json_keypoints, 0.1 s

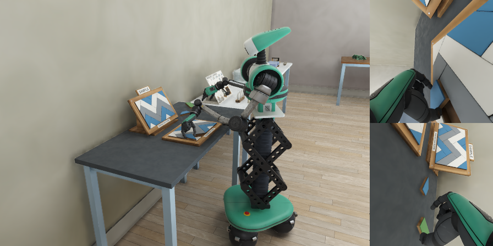R 360 -443 114, 33 -56 -76, 86 50 0, 39, tips 15 9 124, 15 84 126, 7 43 74, -10 40 66, -21 39 59. L 482 161 42, -21 55 -81, -94 -35 0, 32, tips 15 -14 124, 15 -77 126, 6 -45 62, -10 -43 56, -22 -41 51. Base. Camera 402 1898 773, 6 -94 -35, -100 -5 -3
{"right": {"points": [321.4, -376.5, 205.7, 334.8, -458.2, 114.0, 386.1, -428.4, 114.1], "thumb": [15.4, 9.3, 124.5], "index": [15.2, 84.1, 125.7], "middle": [6.6, 43.1, 74.1], "ring": [-9.9, 40.3, 66.3], "little": [-21.3, 38.7, 59.2]}, "left": {"points": [507.3, 95.3, 139.6, 458.0, 151.9, 42.5, 506.5, 170.3, 42.4], "thumb": [15.0, -13.9, 124.5], "index": [15.0, -76.5, 125.6], "middle": [6.2, -45.1, 62.3], "ring": [-9.8, -43.1, 55.9], "little": [-21.7, -41.3, 51.1]}, "base": [0.0, 0.0, 0.000]}

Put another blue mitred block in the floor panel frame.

{"right": {"points": [326.2, -376.0, 204.9, 337.9, -458.1, 113.2, 390.1, -429.0, 113.3], "thumb": [15.4, 9.4, 124.5], "index": [14.5, 84.2, 125.8], "middle": [6.6, 43.1, 74.2], "little": [-21.0, 38.7, 59.3]}, "left": {"points": [507.5, 95.3, 145.7, 456.4, 151.2, 48.5, 508.5, 170.9, 48.5], "thumb": [15.0, -10.5, 124.4], "index": [15.0, -80.5, 125.6], "middle": [6.2, -44.6, 63.3], "ring": [-10.0, -42.5, 56.0], "little": [-21.5, -40.8, 52.1]}, "base": [0.0, 0.1, 0.000]}
